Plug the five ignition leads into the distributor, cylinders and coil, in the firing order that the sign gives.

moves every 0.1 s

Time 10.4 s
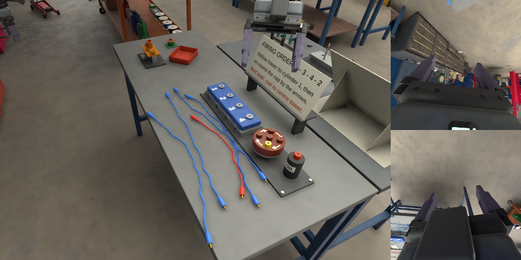C544 R295629538500600500433500574094e355581606 L538572370485571431598500479094e486523466

R500512500e500513500 L500512500e500513500
R500516500e500517500 L500516500e500516500
R500519500e500519500 L500519500e500519500
R500522500e500520500 L500522500e500521500
R500524500e500520500 L500524500e500522500
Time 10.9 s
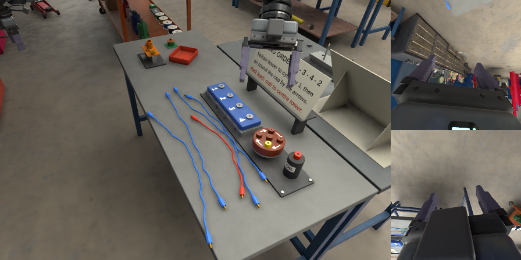C544 R295640538500600500433500574094e355590606 L538583370485571431598500479094e486532466

R500524500e500520500 L500524500e500521500
R500522500e500520500 L500522500e500521500
R500519500e500520500 L500520500e500520500
R500519500e500520500 L500519500e500520500
R500519500e500520500 L500519500e500520500
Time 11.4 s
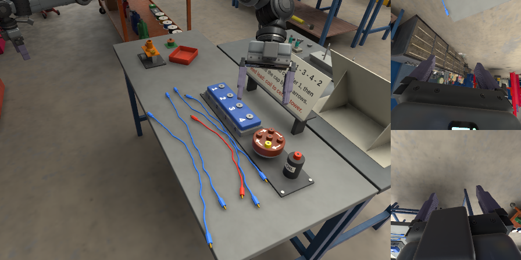C544 R295652538500600500433500574094e355601606 L538595370485571431598500479094e486544466

R500520500e500520500 L500520500e500520500
R500520500e500520500 L500521500e500520500
R500519500e500520500 L500519500e500520500
R500520500e500520500 L500520500e500520500
R500520500e500520500 L500520500e500520500
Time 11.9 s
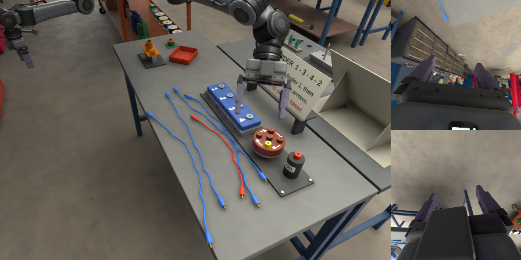C544 R295663538500600500433500574094e355612606 L538607370485571431598500479094e486555466

R500521500e500520500 L500521500e500520500
R500520500e500520500 L500520500e500520500
R500519500e500520500 L500519500e500520500
R500518500e500520500 L500518500e500519500
R500521500e500520500 L500520500e500520500
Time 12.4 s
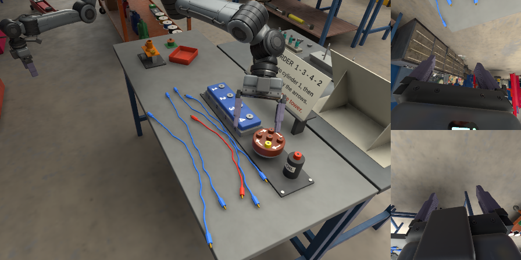C544 R295674538500600500433500574094e355624606 L538618370485571431598500479094e486566466

R500521500e500520500 L500521500e500520500
R500519500e500520500 L500520500e500520500
R500519500e500520500 L500519500e500520500
R500519500e500520500 L500519500e500520500
R500520500e500520500 L500520500e500520500
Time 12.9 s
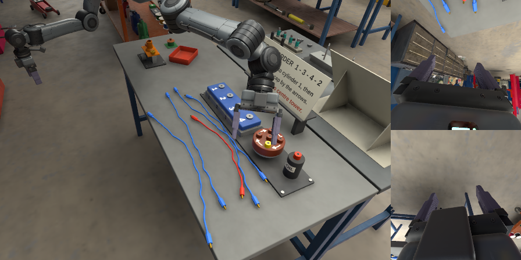C544 R295685538500600500433500574094e355635606 L538629370485571431598500479094e486578466

R500520500e500520500 L500520500e500520500
R500521500e500520500 L500520500e500520500
R500519500e500520500 L500519500e500520500
R500520500e500520500 L500520500e500520500
R500520500e500520500 L500521500e500520500
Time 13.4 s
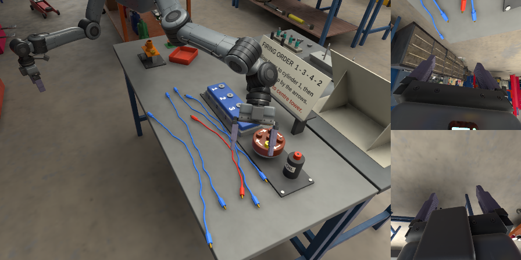C544 R295697538500600500433500574094e355646606 L538640370485571431598500479094e486589466

R500520500e500520500 L500521500e500520500
R500520500e500520500 L500519500e500520500
R500519500e500520500 L500519500e500520500
R500519500e500520500 L500520500e500520500
R500520500e500520500 L500520500e500520500
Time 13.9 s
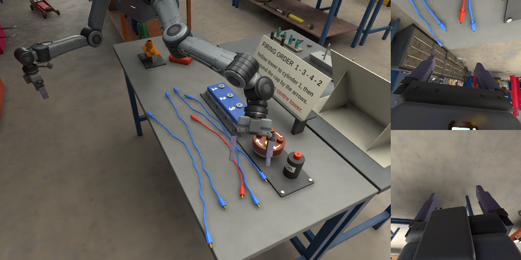C544 R295708538500600500433500574094e355657606 L538652370485571431598500479094e486600466

R500521500e500520500 L500520500e500520500
R500520500e500520500 L500520500e500520500
R500520500e500520500 L500520500e500520500
R500519500e500520500 L500519500e500519500
R500518500e500520500 L500518500e500519500
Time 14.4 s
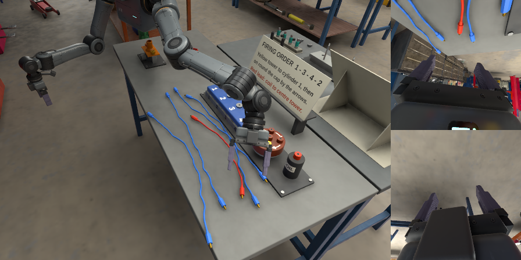C544 R295719538500600500433500574094e355669606 L538663370485571431598500479094e486611466

R500515500e500520500 L500515500e500518500
R500512500e500517500 L500512500e500515500
R500509500e500511500 L500509500e500510500
R500506500e500505500 L500505500e500506500
Re500502500
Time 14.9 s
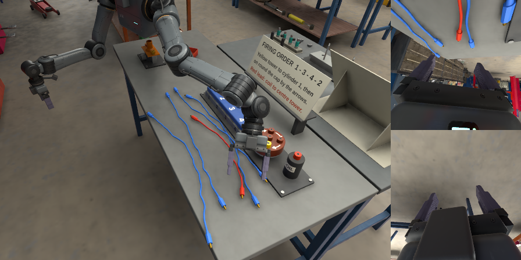C544 R295724538500600500433500574094e355676606 L538667370485571431598500479094e486618466

hold
L500501500
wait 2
L500502500500500500460
L500503500500499500460
L499505500500498500460
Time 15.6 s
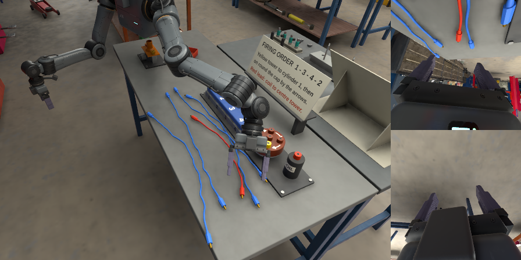C544 R295724538500600500433500574094e355677606 L538668370486571431598500480094e486619466

L499507500500498500500
L499509500499498500500
L500510500499497500460
R500500500 L499510500500496500460
L498511500500497500465
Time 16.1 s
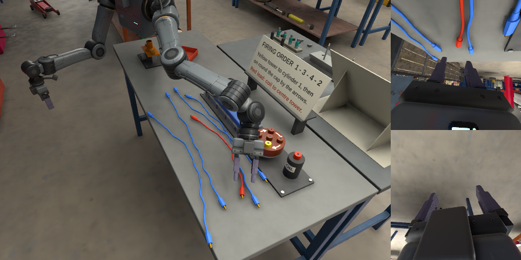C544 R295724538500600500433500574094e355677606 L538673370490570429599500485037e482621465

L499513500499497500500
L499515500
L499518500500498500500
L500519500
L500517500
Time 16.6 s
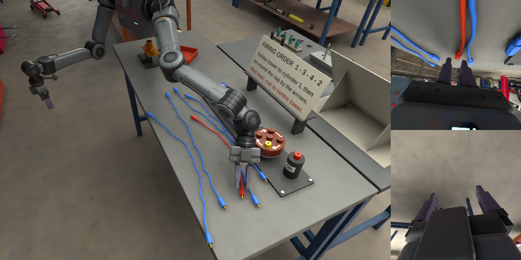C544 R295724538500600500433500574094e355677606 L537683370492570429599500489023e480625466

L500514500
L500510500
L500506500
hold
L500501500
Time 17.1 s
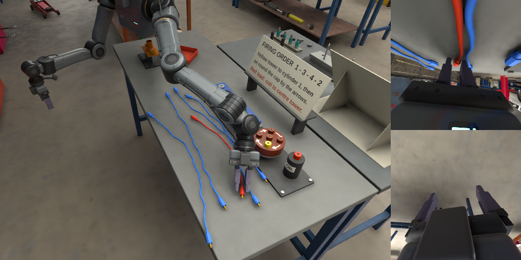C544 R295724538500600500433500574094e355676606 L537686370492570429599500489023e481627466

L500501500500500500477
hold
hold
hold
hold
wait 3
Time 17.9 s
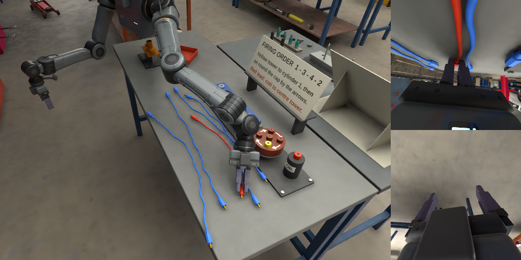C544 R295724538500600500433500574094e355677606 L537687370492570429599500489014e481627466

L500496500e500496499
L500490501e499493498
L500481500500499501500
L501475500500497503500
L502473500500492507500
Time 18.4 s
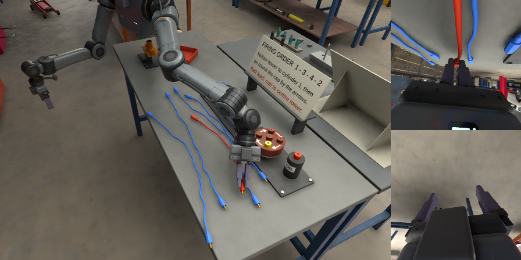C544 R295724538500600500433500574094e355676606 L537679370492569428600502491014e480623465

L504473501500486511500
L505477502499479516500
L506482503499474521500
L507485503499472523500e495475496
L508486503499471524500e497473497
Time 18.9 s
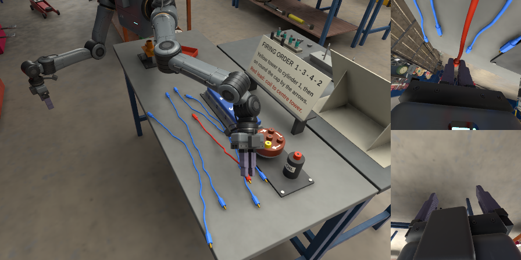C544 R295724538500600500433500574094e355677606 L540667371500567426589534531014e476612463

L508486504499470525500
L508486504500469525500
L507487504500469524500
L508487504499470524500
L508487505498470524500
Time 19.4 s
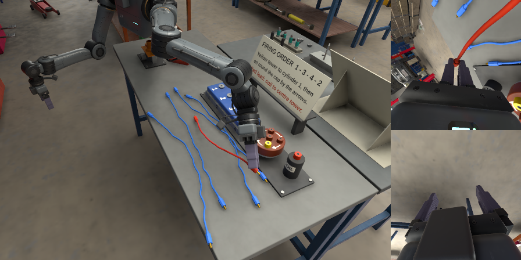C544 R295724538500600500433500574094e355677606 L545659373511569428533566568014e475598463

L510487505498469524500
L510488505497470524500e506473505
L511490506495470524500
L514492507493469523500
L515493508492469522500
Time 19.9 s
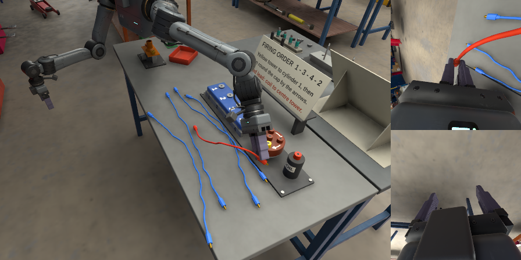C544 R295724538500600500433500574094e355676606 L551653377520571432460569560014e478585465

L515494508491469522500
L516494508491469522500
L517494508491469522500
L517495508490469522500
L517495508490469521500
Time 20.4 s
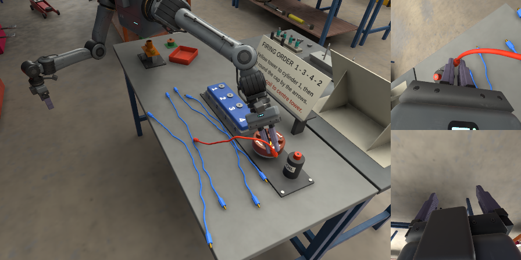C544 R295724538500600500433500574094e355676606 L560650381530570435412546508014e482576468

L516495509491469521500
L517497508491471520500e517486510
L518499507491474517500
L516501507492478514500
L514502505493483511500
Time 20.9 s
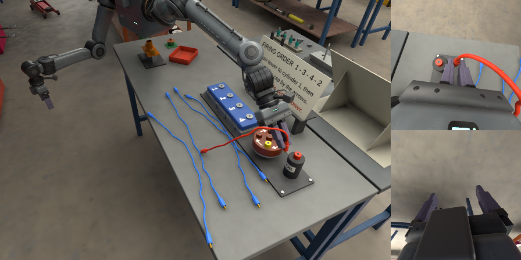C544 R295724538500600500433500574094e355676606 L570649386538571441411510455014e491570473

L510502503495489508500
L506501502497493504500
L503500501498496502500
hold
hold
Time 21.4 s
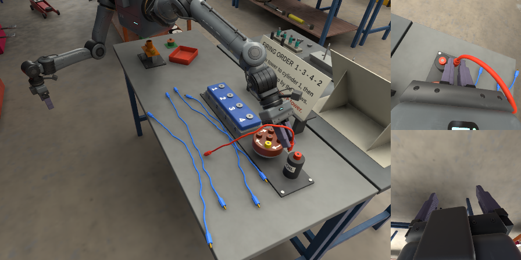C544 R295724538500600500433500574094e355676606 L573650387539571442417499444014e494570474

hold
L504501501
L508502502
L512504503501501500500
L516505503
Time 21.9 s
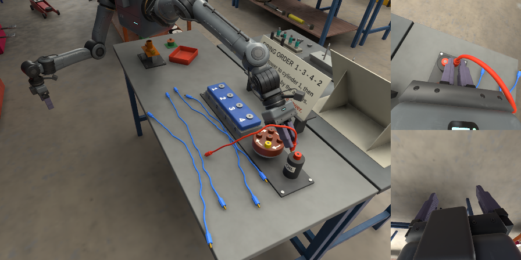C544 R295724538500600500433500574094e355676606 L576651388539571442417500444014e496571474

L517506504
L515507504
L510508503
L505508502
L501507500
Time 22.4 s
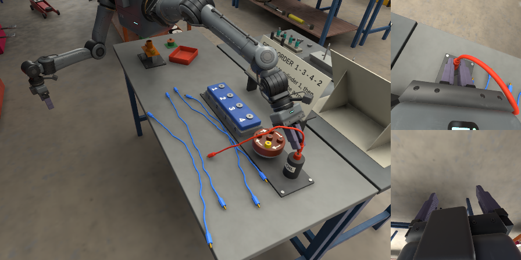C544 R295724538500600500433500574094e355676606 L583655389539572442417500445014e502576475

L500506500500500501500
L500505500
L500505501
hold
hold
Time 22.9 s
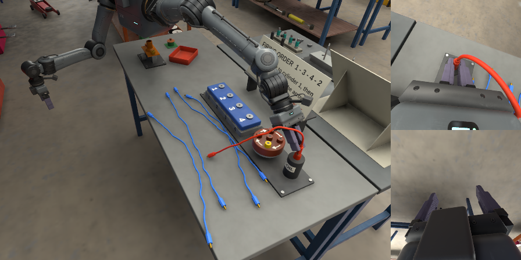C544 R295724538500600500433500574094e355676606 L582657389538572442417499445014e502577475

hold
hold
L500504502
L500506502502499501500
L500509503
L499512505
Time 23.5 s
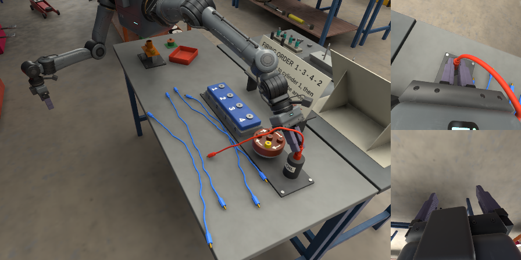C544 R295724538500600500433500574094e355676606 L582657389538572442417500444014e502577474

L499514506502500501500
L499514506
hold
hold
L499513507503499502500
L499514507
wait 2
L499507504502500501500
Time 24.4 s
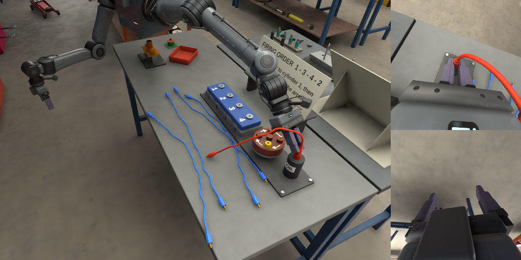C544 R295724538500600500433500574094e355676606 L583658389539571442417500445014e502578474

L500502501501500500510
L500500501501500500508
hold
hold
L500500500
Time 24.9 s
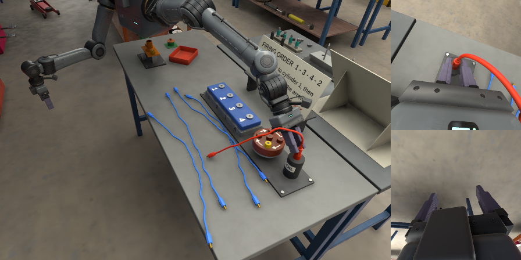C544 R295724538500600500433500574094e355676606 L583658389539572442417500445022e502578474

hold
hold
hold
L499496502
L497492505
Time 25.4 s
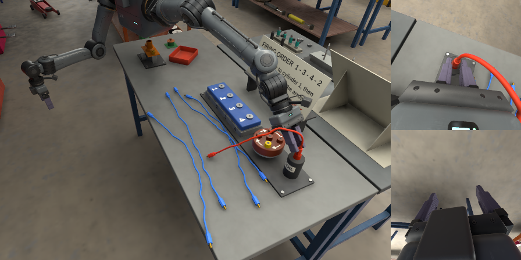C544 R295724538500600500433500574094e355676606 L582657390539572442417500445022e502577474

L493487509
L487484512500499501512
L479485513502497503500
L470488513504495504500e475473504
L460493513506492506500
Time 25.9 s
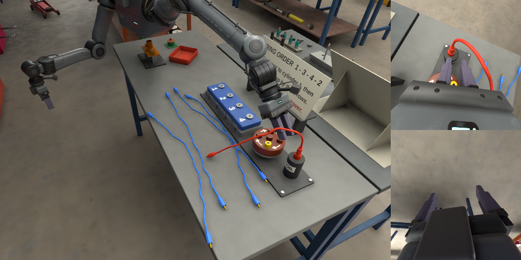C544 R295724538500600500433500574094e355676606 L571650397538576447420498440028e492565475

L452499512508489509500
L449505510509487510500
L447510510509486511500
L448516510510486511500
L449520510510487511500
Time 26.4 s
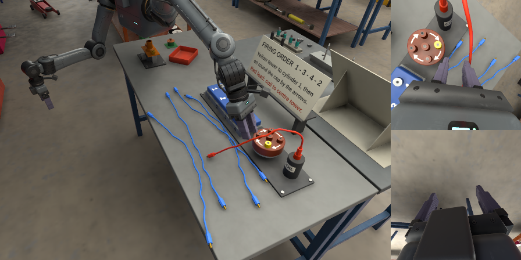C544 R295724538500600500433500574094e355676606 L542655403532590470438496422034e476557477

L450525510510487511500
L452527509509487511500
L457525508508488510500
L464521507507490508500
L474515505505493506500
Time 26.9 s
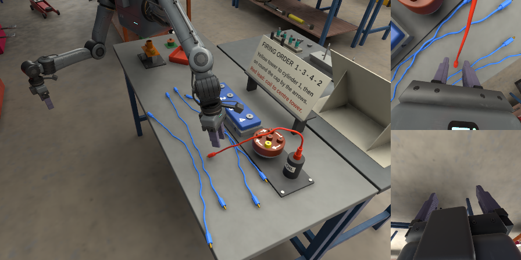C544 R295724538500600500433500574094e355676606 L519668407520597490457500410034e472559475

L484510503503495504500
L493505501502498502500
L498501500
hold
hold
L500502500500499501493
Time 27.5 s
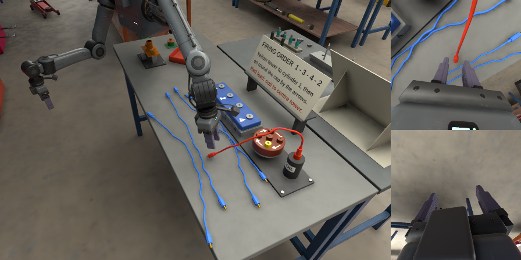C544 R295724538500600500433500574094e355676606 L516669408518598493460501408034e473560475

L500505500500498501500
L499511499500498501500
L499516499500497501500
L499520499500497501500
L499522500500498502500
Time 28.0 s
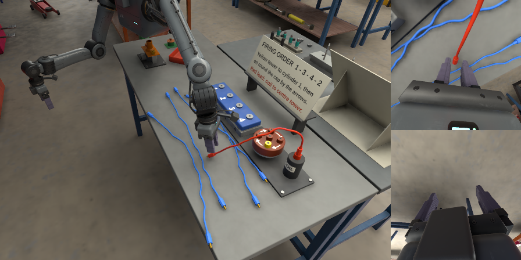C544 R295724538500600500433500574094e355676606 L515676408516599494464500407027e475564472

L500520500500498501500
L500516500e506509497
L500511500e505506498
L500506500
hold
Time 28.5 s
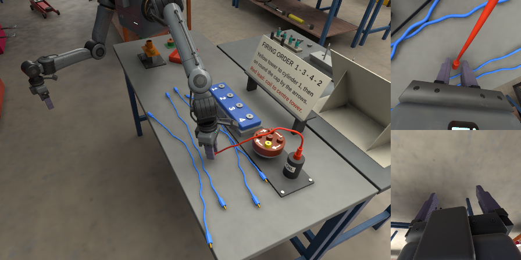C544 R295724538500600500433500574094e355676606 L515684408515599495466500406027e477569470

L500501500
L500500500500500500473
L500500500
hold
hold
hold
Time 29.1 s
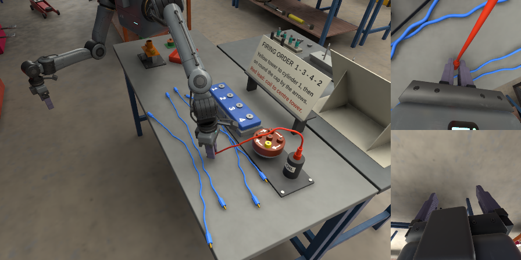C544 R295724538500600500433500574094e355676606 L515684408515599495466500406014e477569470

hold
hold
hold
L500496500
L500490500499501499500
L500482500499501498500
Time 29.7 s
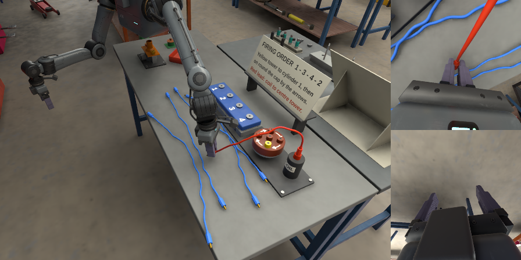C544 R295724538500600500433500574094e355676606 L515681408516599494465500406014e477567471

L501475500499501497500
L505470499497503495500
L511468499495504492500
L520469500493506488500
L528471500491508484500
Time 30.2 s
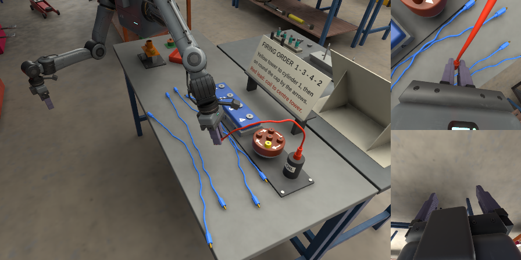C544 R295724538500600500433500574094e355676606 L522665407530594482457497410014e468557476

L535474501488510480500
L540476501487511477500
L541480501487510477500
L539483501488509480500e491508496
L538488502491508484500
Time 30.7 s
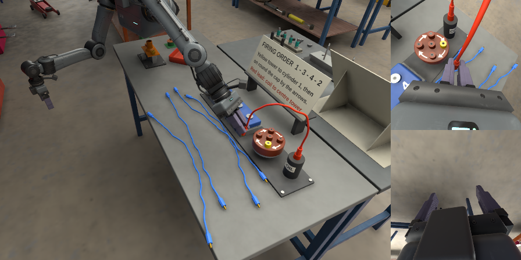C544 R295724538500600500433500574094e355677606 L543653408557569455440497420014e457558477

L535495502493506488500
L530500503495504491500
L524502503497503494500
L517503502498502496500
L511502501498501498500
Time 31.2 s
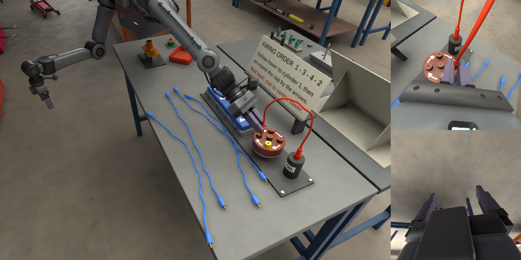C544 R295724538500600500433500574094e355677606 L557653409562557446434500425014e461564472

L505501500
hold
hold
L503502502
L506503504
L511504506
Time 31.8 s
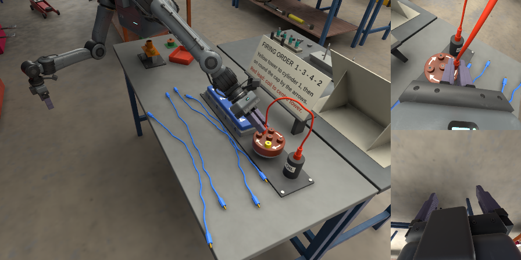C544 R295724538500600500433500574094e355677606 L559654410562557446434500425014e463565472

L515506508
L515507508501500499500
L513508508e512504498
L508508505500500500500
L504508503
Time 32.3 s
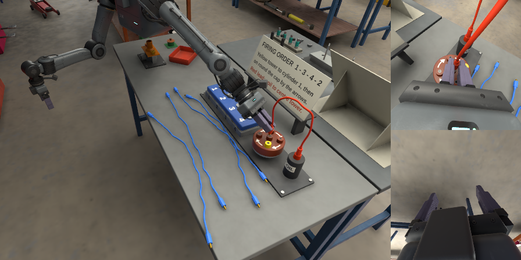C544 R295724538500600500433500574094e355677606 L566658414562557446434501425014e469568470

L501507501
L500507500
L500506500500500501500
L499505501
hold
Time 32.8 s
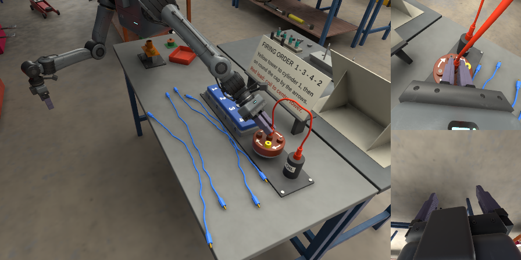C544 R295724538500600500433500574094e355677606 L567661414562556446434500425014e470569470

hold
hold
L498505501501500501500
L498507502
L498510503502499502500
L497513504502499503500
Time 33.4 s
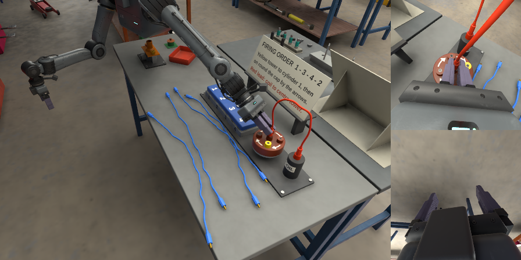C544 R295724538500600500433500574094e355677606 L567661414563557447435501424014e470570469

L497515505
L497514505502500503500
hold
hold
hold
L498507503502500501500
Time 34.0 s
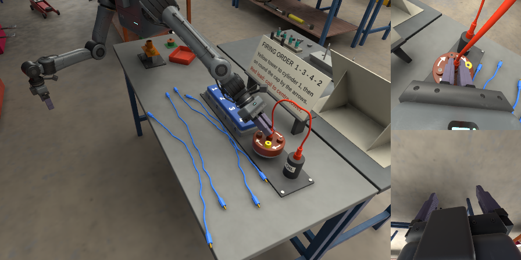C544 R295724538500600500433500574094e355677606 L567662414562557446434500424014e470570469

L499502501501500500510
L499501501500500500509
hold
hold
hold
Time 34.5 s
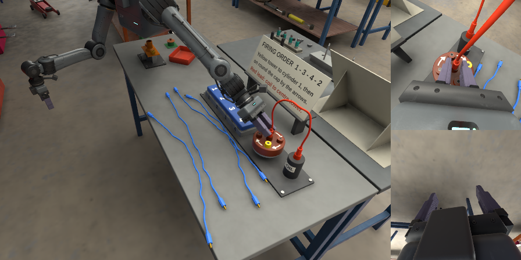C544 R295724538500600500433500574094e355677606 L567663414562557446434500425023e470570469

hold
hold
hold
hold
L498497502
L495494504
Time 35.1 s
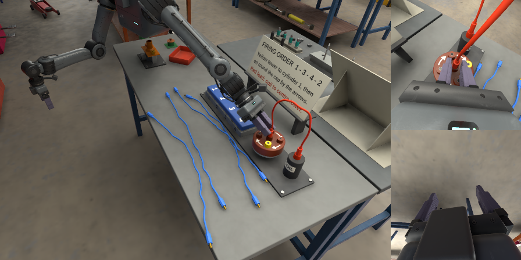C544 R295724538500600500433500574094e355677606 L566662415562557446434501425023e470570469

L490489506501500499500
L486486508503502498504
L483486504507506496500
L483488498511510492500
L483492490516515487500
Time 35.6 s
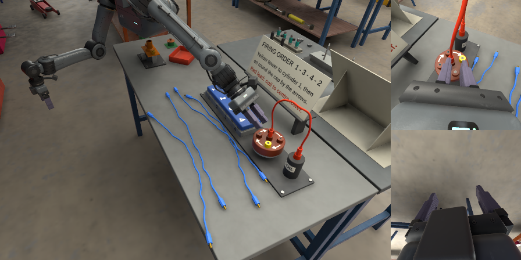C544 R295724538500600500433500574094e355677606 L558655416562558447427517434027e459566472

L482496483521519484500e476512497
L483498478524522482500
L484500477525523481500
L483500476526523481500
L483500476526523481500
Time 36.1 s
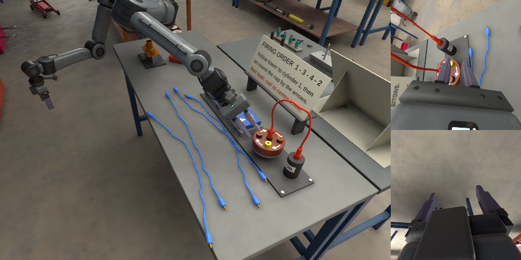C544 R295724538500600500433500574094e355676606 L548654404560561448425565488027e446577469

L484500477525523481500
L486500478525523481500e488522498
L490502481525524482500
L495504483524524482500
L501506486524525482500
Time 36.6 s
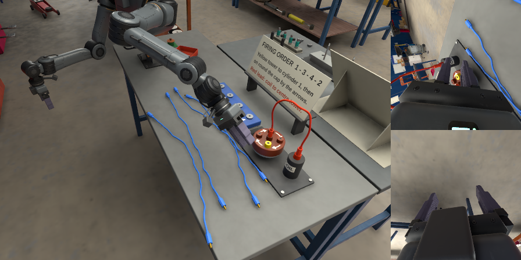C544 R295724538500600500433500574094e355677606 L542655393560563451462577552027e440591468

L504509489524525482500
L508510491524525482500
L510511492524525482500
L510511492524526483500e514524496
L509511491524526483500e517523496
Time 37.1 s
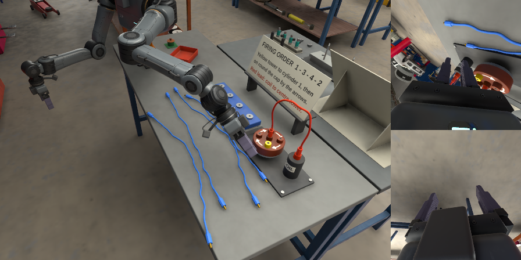C544 R295724538500600500433500574094e355677606 L547661388558566452520546587027e445606465

L509510491524525482500e515524498
L509511492524525482500e518525498
L509511492524525483500
L510511492524525483500
L509510493521523485500
